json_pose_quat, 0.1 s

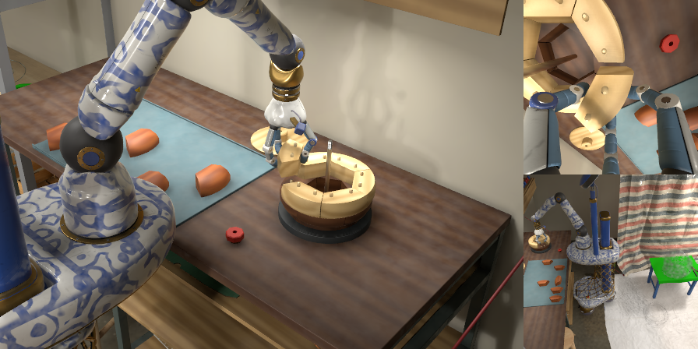R 494 -106 152, 0 -1 -100, -51 86 -1, 54, tips 0 -42 147, 27 16 145, -27 16 146. Base. Camera -484 -912 918, 63 56 -54, 67 -74 1
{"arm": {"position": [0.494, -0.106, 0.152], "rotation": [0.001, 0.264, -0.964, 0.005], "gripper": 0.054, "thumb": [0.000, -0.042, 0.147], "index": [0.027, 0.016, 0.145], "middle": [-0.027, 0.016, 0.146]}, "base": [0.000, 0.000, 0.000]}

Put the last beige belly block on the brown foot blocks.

{"arm": {"position": [0.495, -0.106, 0.135], "gripper": 0.039, "thumb": [0.000, -0.022, 0.141], "index": [0.022, 0.003, 0.141], "middle": [-0.023, 0.002, 0.142]}}
